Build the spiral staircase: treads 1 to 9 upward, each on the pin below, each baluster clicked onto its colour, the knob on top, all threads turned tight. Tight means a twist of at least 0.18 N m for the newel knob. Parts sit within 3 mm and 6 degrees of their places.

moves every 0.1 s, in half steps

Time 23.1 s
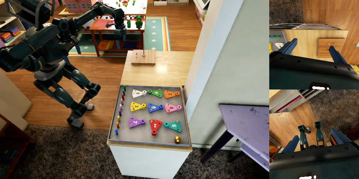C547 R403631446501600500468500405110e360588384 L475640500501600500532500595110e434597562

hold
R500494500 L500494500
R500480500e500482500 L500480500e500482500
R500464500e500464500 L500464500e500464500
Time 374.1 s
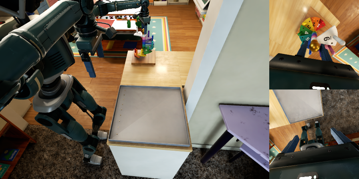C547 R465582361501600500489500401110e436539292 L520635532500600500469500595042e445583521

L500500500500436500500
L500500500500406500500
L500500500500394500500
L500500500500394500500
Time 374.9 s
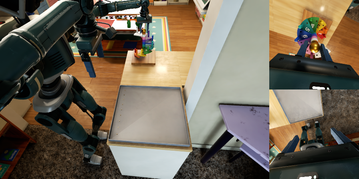C547 R465582361501600500489500401110e436539292 L520635532500600500401500488042e445584521

L498500501500394500500
L500498500500392500500
L502500499501394502500
L502500499501394502500
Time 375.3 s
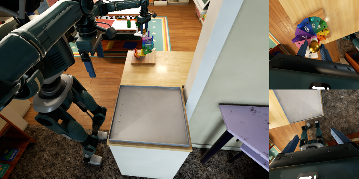C547 R465582361501600500489500401110e436539292 L520635532500600500438500421042e445583521

L500500500502394499500
L498500501502394499500
L500500500500394500500
L502500499500394500500
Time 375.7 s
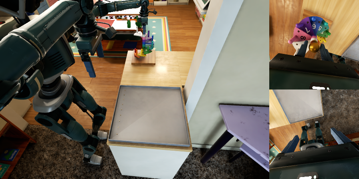C547 R465582361501600500489500401110e436539292 L520635532501600500502500400042e445584521

L500500500501394502500
L498500501501394502500
L500500500500394500500
L500500500500394500500
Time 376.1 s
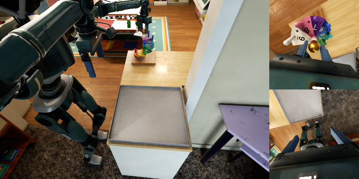C547 R465582361501600500489500401110e436539292 L520635532500600500578500438042e445584521

L500500500500394500500
L500500500500394500500e501492502
L500500500500394500500
L500500500501394502500
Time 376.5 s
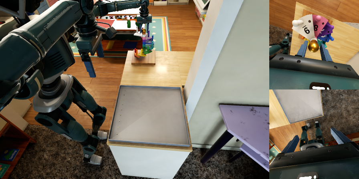C547 R465582361501600500489500401110e436539292 L520635532501600500599499511042e445584521

L500500500501394502500
L500500500500394500500
L500500500500394500500
L500500500500394500500
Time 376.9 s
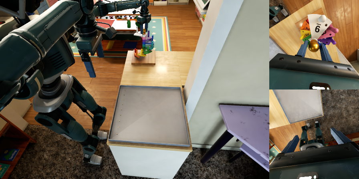C547 R465582361501600500489500401110e436539292 L520635532501600500563500578042e445584521

L500500500501394502500
L500500500501416502500
L502500499500458500500
L500500500
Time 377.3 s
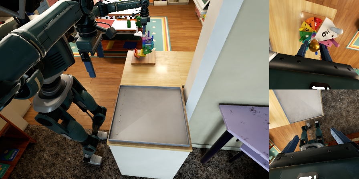C547 R465582361501600500489500401110e436539292 L520635532500600500511500599042e445585521

hold
hold
hold
L500498500500500500460
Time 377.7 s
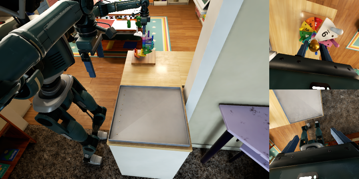C547 R465582361501600500489500401110e436539292 L520635532500600500510500599042e445585521

L500498500500500500460
L500498500500500500463
hold
L500500500500504500500
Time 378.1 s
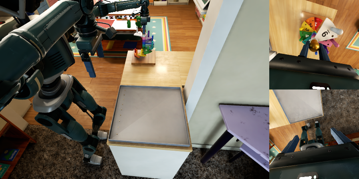C547 R465582361501600500489500401110e436539292 L520635532500600500510500599032e445585521

L500502500500516500500
L500504500500534500500
L498504501500566500500
L498504501500594500500
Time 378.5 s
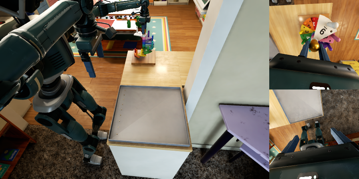C547 R465582361501600500489500401110e436539292 L520635531500600500545500589032e445585521

L498504501500608500500
L498504501499612498500
L500504503499612498500
L500504503500612500500
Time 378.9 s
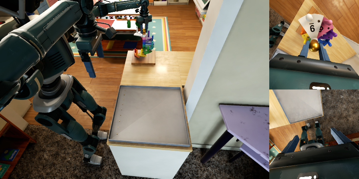C547 R465582361501600500489500401110e436539292 L519635531501600500596500529032e445585521

L501504502500612500500
L501504502500612500500
L502504503500612500500
L502504503500612500500
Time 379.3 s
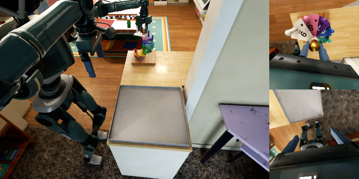C547 R465582361501600500489500401110e436539292 L519635531500600500587500450032e445585521

L502504503500612500500e503492500
L504504502499612498500
L504504502499612498500
L504504502499612498500
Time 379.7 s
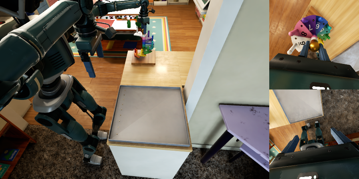C547 R465582361501600500489500401110e436539292 L519635532500600500533500406032e445584521

L506504501499612498500
L504504499497614500500
L504502499497612500500
L504502499497612500500
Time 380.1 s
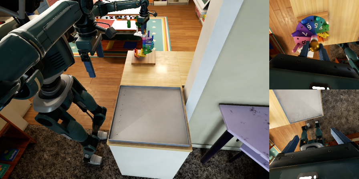C547 R465582361501600500489500401110e436539292 L519635532500600501445501417032e445584521

L504502499497612500500
L503502498497612500500
L503502498498612501500
L503502498498612501500
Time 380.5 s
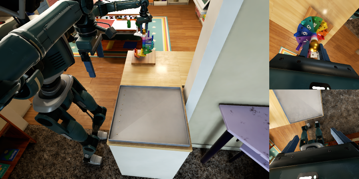C547 R465582361501600500489500401110e436539292 L519635532501600500401501483032e444584521

L502502496498614501500
L502502496498612501500
L502502496498612501500
L500502497498612501500e502494499
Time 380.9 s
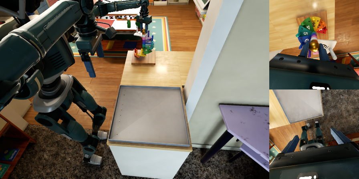C547 R465582361501600500489500401110e436539292 L520635532501600500420500560032e445584521

L500502497498614501500
L500502497498606501500
L499502498500566500500
L499502498500524500500
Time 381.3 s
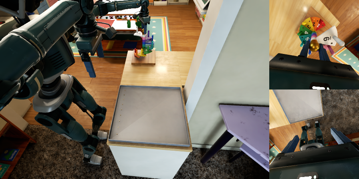C547 R465582361501600500489500401110e436539292 L520635532501600500469500595032e445583521

hold
hold
L499502498498500501510
hold
L500502500500500500500
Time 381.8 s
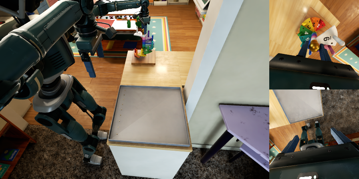C547 R465582361501600500489500401110e436539292 L520635532500600500470500595042e445583521

L500500500
L500500500500476500500
L500500500500434500500
L500500500500404500500
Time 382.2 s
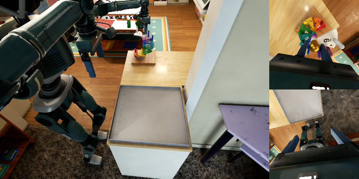C547 R465582361501600500489500401110e436539292 L520635532500600500450500586042e445583521

L500500500500394500500
L500500500500394500500
L500500500501394502500
L500500500501394502500
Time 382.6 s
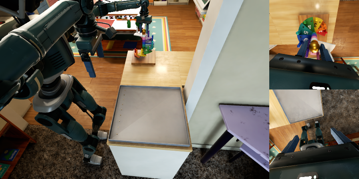C547 R465582361501600500489500401110e436539292 L520635532500600500407501536042e445584521

L500500500500392500500
L500500500500392500500
L498500501500392500500
L500500500501394502500e500494500
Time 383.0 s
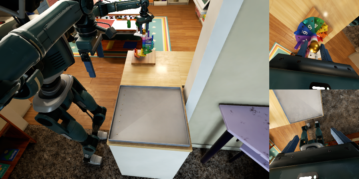C547 R465582361501600500489500401110e436539292 L519635532500600499414500450042e445584521

L500500500501394502500
L502498499502394499500
L500500500502394499500
L500500500500392500500
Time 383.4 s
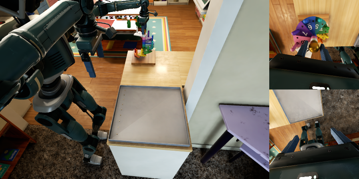C547 R465582361501600500489500401110e436539292 L520635532501600500474500403042e445584521

L500500500500392500500
L500500500501394502500
L498500501501394502500
L500500500500394500500
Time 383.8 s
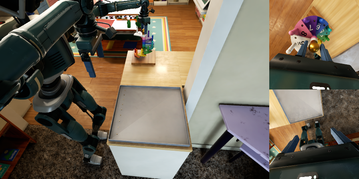C547 R465582361501600500489500401110e436539292 L520635532500600500550500413042e445584521

L500500500500392500500
L500500500500392500500
L500500500500394500500
L500500500501418502500
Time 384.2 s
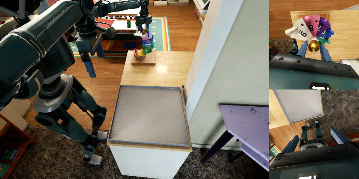C547 R465582361501600500489500401110e436539292 L520635532501600500597499475042e445585521

L500500500501458502500
L502500499500488500500
L500500500
hold
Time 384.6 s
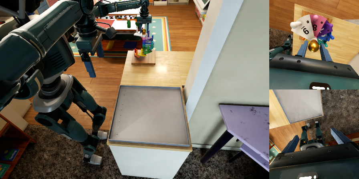C547 R465582361501600500489500401110e436539292 L520635532500600500600500493042e445585521

hold
L500498497
L500498497500500500460
L499498498500500500460
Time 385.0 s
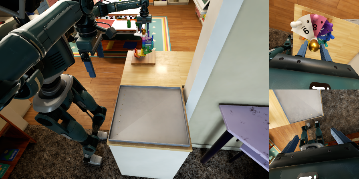C547 R465582361501600500489500401110e436539292 L520635531500600500600500493037e445585521

L500500500500500500463
hold
L503502500500508500500
L503504500500524500500
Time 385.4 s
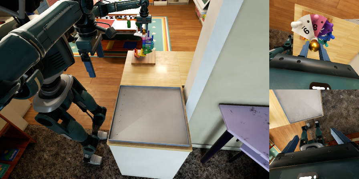C547 R465582361501600500489500401110e436539292 L519635531500600500600500491032e445585521

L502504499500550500500
L503504500499580498500e497490502
L503504500499600498500
L503504500499606498500
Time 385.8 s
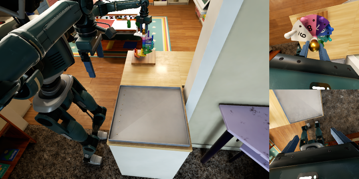C547 R465582361501600500489500401110e436539292 L519635531500600500582500443032e445583521

L503504500499608498500
L504504499499608498500
L504504499499610498500
L503504498497608500500
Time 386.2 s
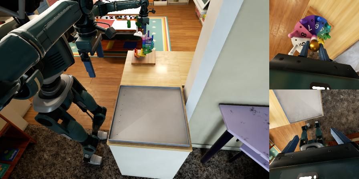C547 R465582361501600500489500401110e436539292 L519635532500600501518501402032e445584521

L505504496497608500500
L505504496497610500500
L505504496497610500500
L504504495497608500500
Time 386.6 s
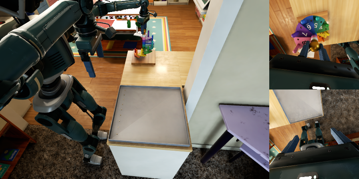C547 R465582361501600500489500401110e436539292 L519635532500600501443501418032e444584521

L504504495497610500500
L504504495496610501500
L502504493497610502500
L502504493498610501500
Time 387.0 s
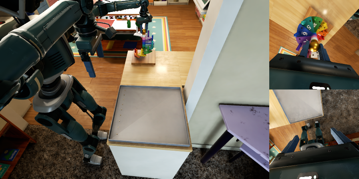C547 R465582361501600500489500401110e436539292 L519635532501600500402501482032e445584521

L502504493498588501500
L500504497500546500500
L502504499
hold
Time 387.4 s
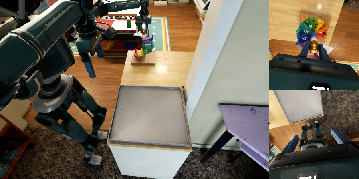C547 R465582361501600500489500401110e436539292 L519635531500600500402500520032e445584521

hold
L503504500500534500500
L503504500500560500500
L503502500500548500500
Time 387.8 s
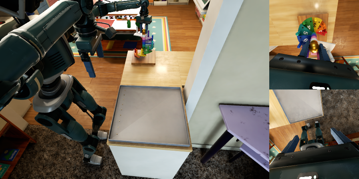C547 R465582361501600500489500401110e436539292 L519635531500600500410500543033e445584521

hold
L502502499
hold
L502502499499504498521
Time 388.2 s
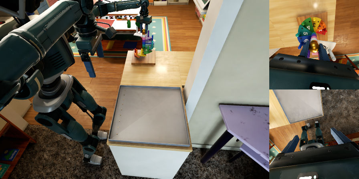C547 R465582361501600500489500401110e436539292 L519635531500600500411500546033e445584521

hold
L500502500500502500500
L500500500
hold
hold
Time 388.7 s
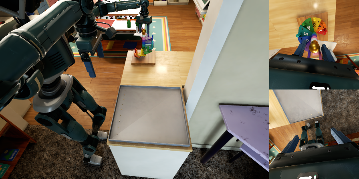C547 R465582361501600500489500401110e436539292 L519635531500600500412500547053e445584521

L500484500
L500466500
L499448498
L494438495500500500513
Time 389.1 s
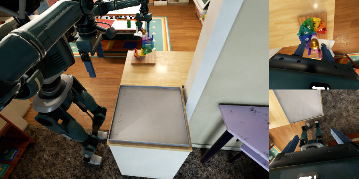C547 R465582361501600500489500401110e436539292 L519629531500600500412500547053e445582521

L481438481
L466446468500500500532
L447458449
L435468436500500500530
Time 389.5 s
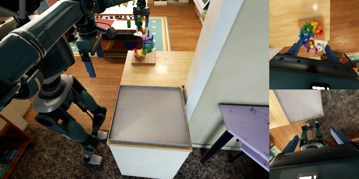C547 R465582361501600500489500401110e436539292 L513617524501600500412501547083e439580525

L436478438
L446482448500500503518
L461488461
L477494475
